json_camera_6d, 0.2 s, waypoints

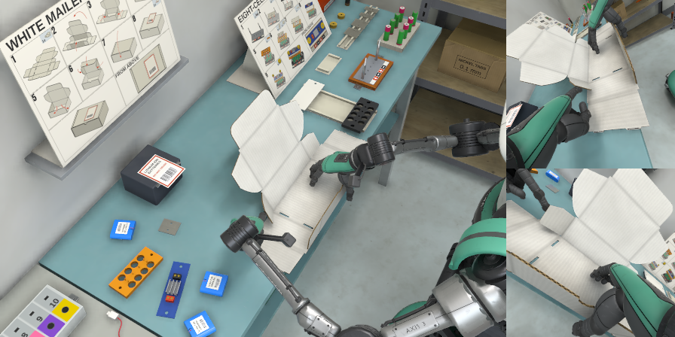R 210 55 1539, 3 66 75, -85 -37 36, 91, tips 16 -4 124, 21 102 125, 4 102 125, -13 103 122, -28 102 104. L 2 200 1409, 0 70 71, -14 71 -69, 0, tips 26 -84 87, 26 -143 97, 6 -40 64, -9 -37 58, -21 -38 54. Base. Camera 2062, -1 -66 -75
{"right": {"position": [0.210, 0.055, 1.539], "rotation": [-0.520, 0.649, -0.555, -0.854, -0.373, 0.364], "gripper": 0.091, "thumb": [0.016, -0.004, 0.124], "index": [0.021, 0.102, 0.125], "middle": [0.004, 0.102, 0.125], "ring": [-0.013, 0.103, 0.122], "little": [-0.028, 0.102, 0.104]}, "left": {"position": [0.002, 0.200, 1.409], "rotation": [0.990, 0.100, -0.101, -0.143, 0.706, -0.693], "gripper": 0.000, "thumb": [0.026, -0.084, 0.087], "index": [0.026, -0.143, 0.097], "middle": [0.006, -0.040, 0.064], "ring": [-0.009, -0.037, 0.058], "little": [-0.021, -0.038, 0.054]}, "base": [0.000, 0.000, 0.000]}

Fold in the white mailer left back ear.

{"right": {"position": [0.211, 0.061, 1.547], "rotation": [-0.519, 0.650, -0.555, -0.852, -0.345, 0.394], "gripper": 0.092, "thumb": [0.017, -0.004, 0.124], "index": [0.021, 0.102, 0.125], "middle": [0.005, 0.103, 0.127], "ring": [-0.013, 0.103, 0.121], "little": [-0.028, 0.102, 0.104]}, "left": {"position": [0.026, 0.198, 1.404], "rotation": [0.993, 0.077, -0.093, -0.120, 0.681, -0.722], "gripper": 0.000, "thumb": [0.027, -0.083, 0.088], "index": [0.028, -0.144, 0.095], "middle": [0.006, -0.039, 0.064], "ring": [-0.010, -0.037, 0.058], "little": [-0.020, -0.037, 0.055]}, "base": [0.000, 0.000, 0.000]}
